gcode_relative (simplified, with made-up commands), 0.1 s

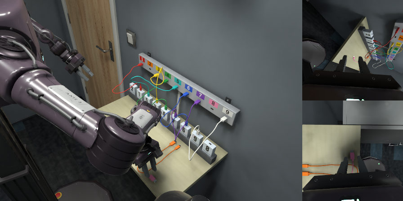R 382 -309 50, 9 -25 -96, -95 -32 0, 28. L 307 289 165, 50 -50 -70, 60 -38 70, 36. Base. Camera 174 -732 796, 35 69 -63, 89 -45 0

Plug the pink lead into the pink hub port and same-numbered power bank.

T1 G91 G1 X1.0 Y-1.5 Z-8.3 A-0.1 B0.6 C-0.8 S28.3
